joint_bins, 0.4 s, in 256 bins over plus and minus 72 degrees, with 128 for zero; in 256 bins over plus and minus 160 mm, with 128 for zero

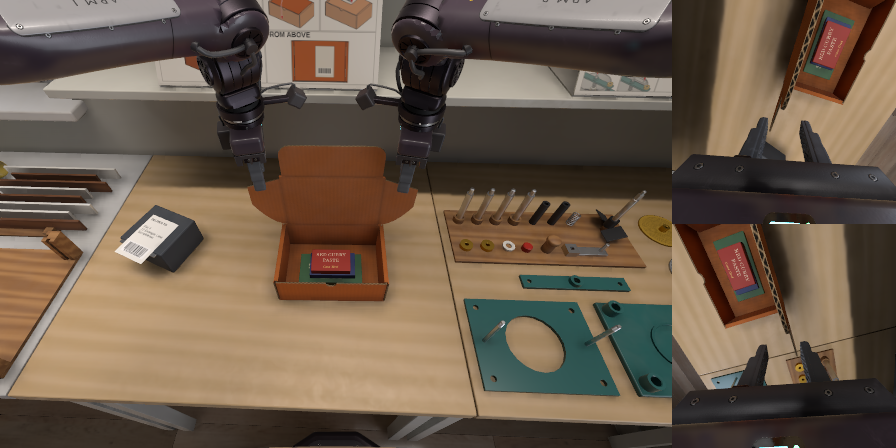R joints 118 18 -121 77 -74 29 -112, 576 -128 239, 2 0 -100, 98 -22 2, 40. L joints 115 20 -118 75 -77 27 -117, 581 145 238, 1 0 -100, -98 -20 -1, 40. Torso joints 744. Base. Head 0 51. Camera 134 0 649, 63 0 -78, 0 -100 0

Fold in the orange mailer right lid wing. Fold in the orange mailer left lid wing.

123 126 125 125 132 127 124 47 127 125 119 127 138 132 125 46 127 128 128 128 128 128
